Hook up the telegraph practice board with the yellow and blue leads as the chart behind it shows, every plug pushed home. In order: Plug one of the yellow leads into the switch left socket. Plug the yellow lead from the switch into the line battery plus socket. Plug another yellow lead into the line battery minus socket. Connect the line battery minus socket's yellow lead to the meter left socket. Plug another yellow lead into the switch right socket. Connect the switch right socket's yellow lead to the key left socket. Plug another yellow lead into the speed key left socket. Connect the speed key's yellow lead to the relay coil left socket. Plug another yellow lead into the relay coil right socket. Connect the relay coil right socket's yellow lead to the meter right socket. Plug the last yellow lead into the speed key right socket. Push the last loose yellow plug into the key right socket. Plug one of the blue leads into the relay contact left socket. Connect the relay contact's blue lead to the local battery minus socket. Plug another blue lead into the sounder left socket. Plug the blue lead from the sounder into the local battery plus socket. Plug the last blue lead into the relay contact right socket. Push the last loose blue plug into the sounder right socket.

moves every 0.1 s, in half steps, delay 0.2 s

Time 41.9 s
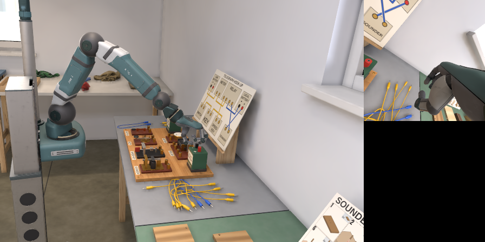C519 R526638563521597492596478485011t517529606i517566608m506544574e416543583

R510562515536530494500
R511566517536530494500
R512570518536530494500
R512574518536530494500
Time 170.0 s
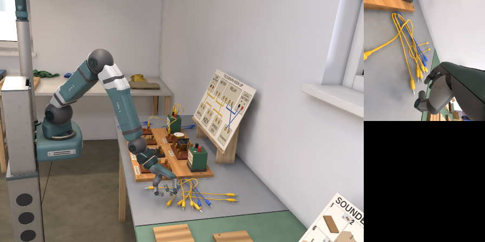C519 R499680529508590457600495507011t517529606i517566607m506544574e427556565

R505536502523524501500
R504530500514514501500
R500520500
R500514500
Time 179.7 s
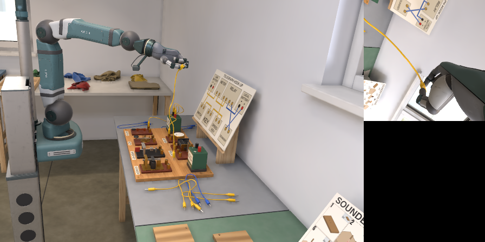C519 R505552543555530422582500558002t518535607i518558608m507545563e369534591

R458466443517520507500
R470476457514516504500
R479484470509510504500
R487490480504506503500
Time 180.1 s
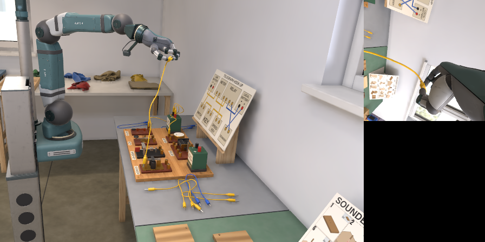C519 R494544531541544420590497544002t518535607i518558608m507545563e368535592

R493494488503504501500
R496496493
hold
hold
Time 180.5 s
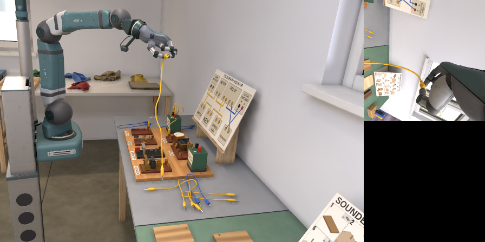C519 R492542527537548420592497540002t518535607i518558608m507545563e369534592

R497500499
hold
hold
hold
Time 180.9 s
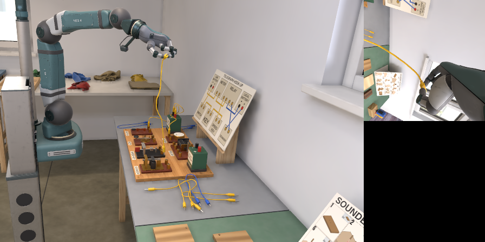C519 R491542527536548420592497540002t518535607i518558608m507545563e369534592

hold
hold
hold
hold
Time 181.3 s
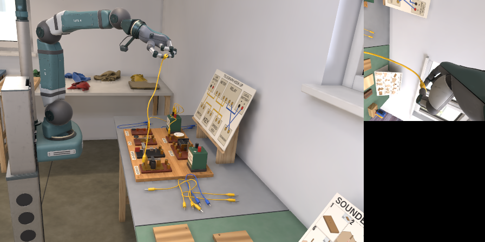C519 R491542527536548420592497540002t518535607i518558608m507545563e369534592

hold
hold
hold
hold
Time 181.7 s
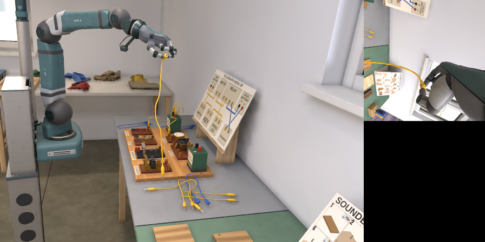C519 R491542527536548420592497540002t518535607i518558608m507545563e369534592

hold
R502498508
R504496520502496499500
R507492533504494500500
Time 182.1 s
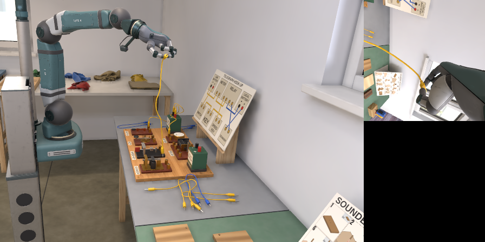C519 R491542527536548420592497540002t518535607i518558608m507545563e369534592

R508490544504492500500
R511490553504490498500
R511488562505488497500
R513484575506486499500t502520486i504483489
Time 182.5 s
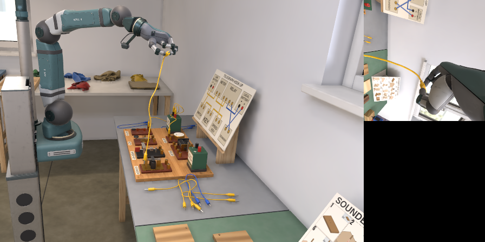C519 R493540535540550423590496544002t518535607i518558608m507545563e368535592

R517482586506484499500
R520480599508480498500
R521478609511478499500
R519476619511476499500
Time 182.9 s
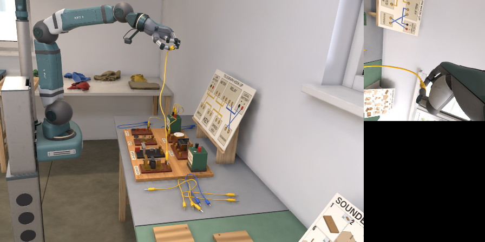C519 R496537552549552430584492554002t518535607i518558608m507545563e365535592

R515476628511474499500
R508478632509474500500
R500482634509472500500
R493484634509472500500
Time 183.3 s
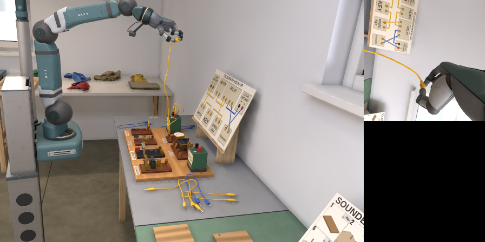C519 R500532577561556444573488567001t518535607i518558608m507545563e366535590

R485486631507472501500
R478486631505472502500
R472488629505470502500
R465492628504470500500
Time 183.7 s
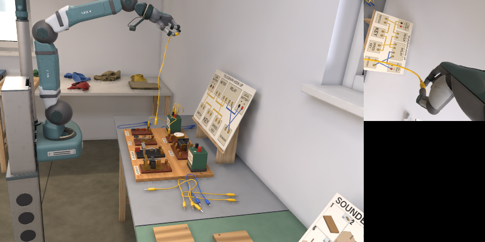C519 R498529605570559460559484580001t518535607i518558608m507545563e366535588

R456494629504470500500
R446496627503468501500
R441498626501468502500
R438500625501468502500
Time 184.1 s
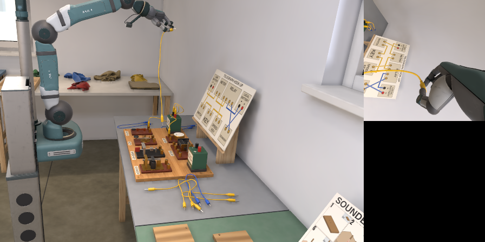C519 R491527632577560477540482590001t518535607i518558608m507545563e367535586

R437502623502468499500
R435502622503468501500
R433502623504470503500
R435504624504470503500
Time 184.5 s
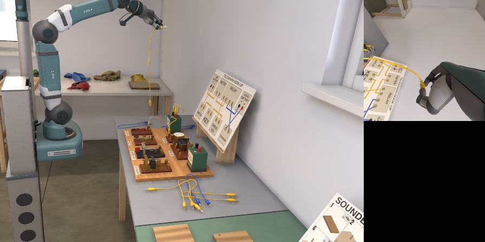C519 R478527659580560496518482597001t518535607i518558608m507545563e368535584

R433506623504472503500
R432508621505474504500
R430508622506474506500
R430510622504476507500
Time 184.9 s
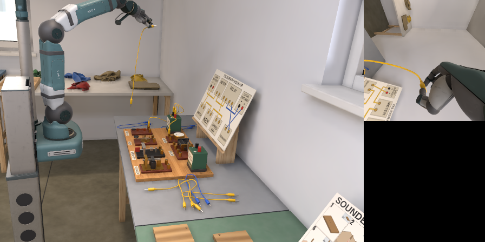C519 R464528685577562514498480598001t518535607i518558608m507545563e373534587

R432512621505478509500
R435516622508480510500
R437522623508484511500
R449530624507486512500
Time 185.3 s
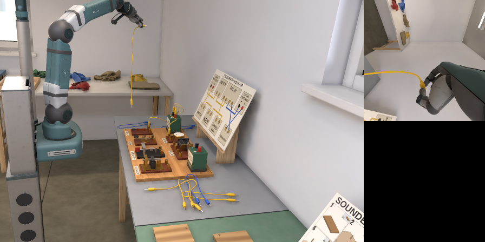C519 R450530711570565528483477596001t518535607i518558608m507545563e379534596

R460536622507490512500
R471542618506494515500
R479542607506496515500
R486528567
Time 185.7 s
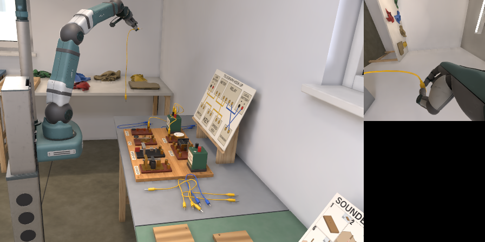C519 R440537737561570536478471593001t518535607i518558608m507545563e385538612

R494510522
hold
R496498497503500501500
hold
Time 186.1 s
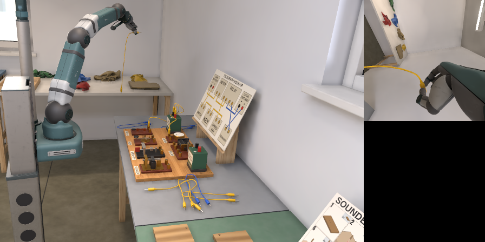C519 R438542748557573538478468592001t518535607i518558608m507545563e389543624

hold
R498524542502500508500
R497554586504502516500
R504580600507506521500
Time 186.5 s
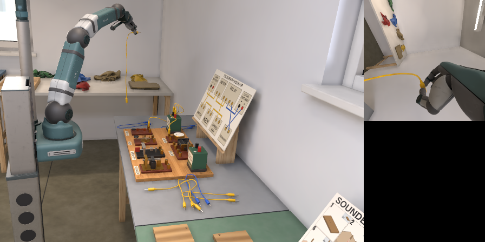C519 R438542749556573539479467592001t518535607i518558608m507545563e388543624

R510588586508508523500
R513586561510510526500
R518590549511514528500
R521596543511516528500
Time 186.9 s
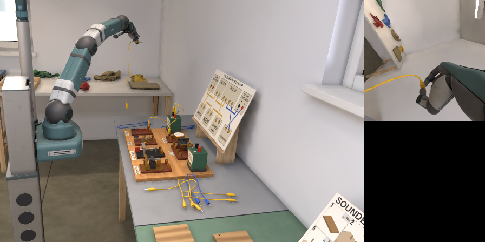C519 R438560769546580540490460591001t518535607i518558608m507545563e393553640

R523594530512516530500
R521590514512518534500
R518592499513520536500
R515592482514522538500
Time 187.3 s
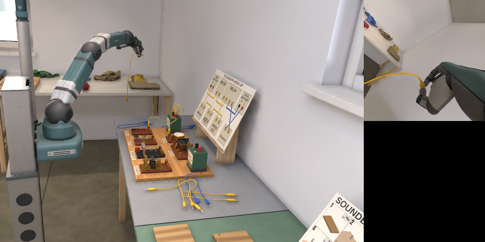C519 R443581777531585542511453588001t518535607i518558608m507545563e396560646

R515588469514522538500
R518580454514524538500
R520572446514526538500
R523566437514526538500
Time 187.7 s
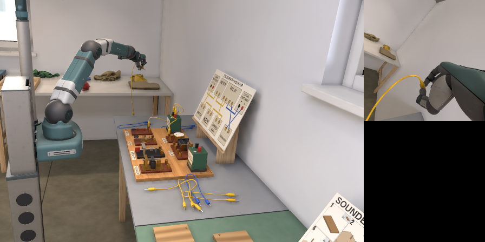C519 R445601773514587547539451578001t518535607i518558608m507545563e397558644

R525560429513526536500
R529556423515526535500
R530552417516528534500
R530550413515528533500
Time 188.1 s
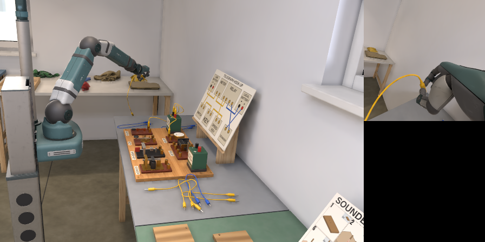C519 R450615759500583556566459562001t518535607i518558608m507545563e398552637

R532548405515528533500
R533548402515530531500
R533552402515528528500
R530564409513526525500
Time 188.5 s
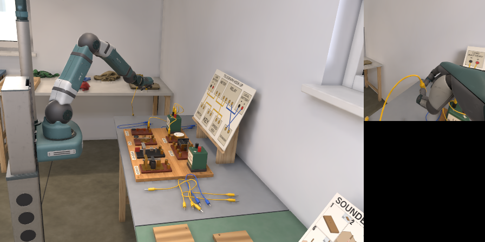C519 R456626740493574567587471541001t518535607i518558608m507545563e399548629

R528572418511524521500
R524572432510520518500
R521566443509518513500
R519560447508516511500
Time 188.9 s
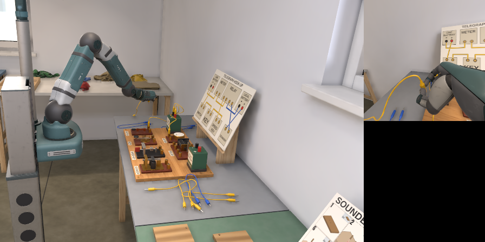C519 R462640721495565576597485520001t518535607i518558608m507545563e402547625

R516556450508516511500
R512558459506512511500
R511562471504508507500
R508558485502504504500
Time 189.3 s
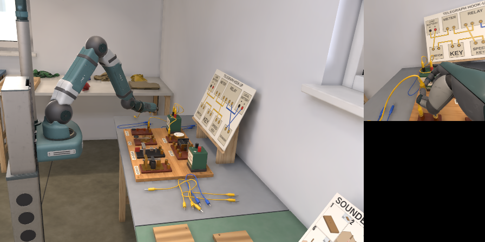C519 R465653710498560580599493508001t518535607i518558608m507545563e408551628

R503548494
R502534499
R500524500
R500516500500500500500
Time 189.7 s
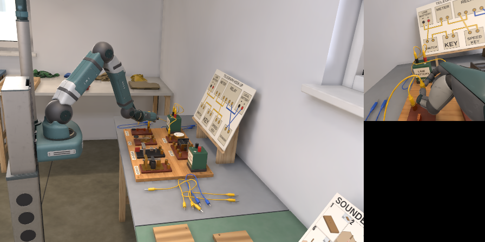C519 R467664707499559581600495505001t518535607i518558608m507545563e414557633

R500510500
hold
hold
hold
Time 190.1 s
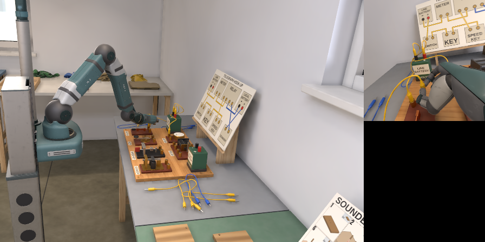C519 R467668707499559581600495505001t518535607i518558608m507545563e415560635

hold
hold
hold
R501504497504500498500
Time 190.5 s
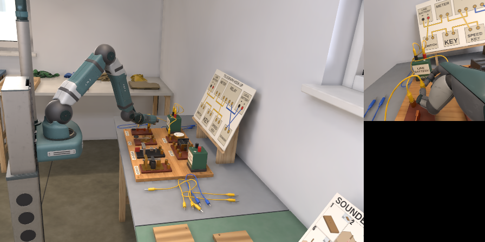C519 R467667707499559581600495505001t518535607i518558608m507545563e416560635

R500510496504500495500
R499512498
R500510500
R500508500
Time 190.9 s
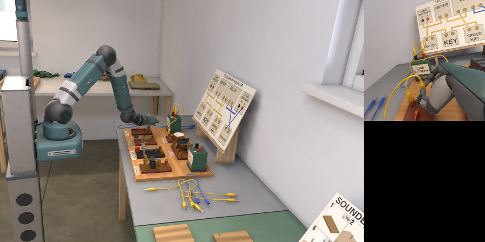C519 R467669707500557582600493505001t518535607i518558608m507545563e416561636

R500506500
R500506500
R500506500
R499506498
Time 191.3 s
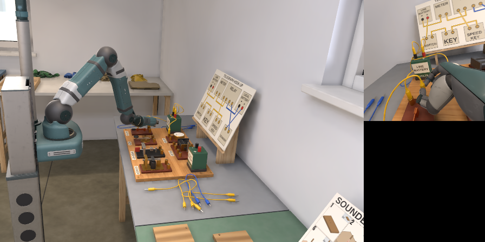C519 R467670707500557582600493505001t518535607i518558608m507545563e417563637

R500506500
R500506500
hold
hold
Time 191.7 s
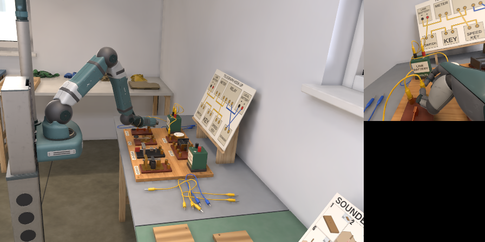C519 R466671707500557582600493505001t518535607i518558608m507545563e418563637

R500502500
R500504500
hold
hold
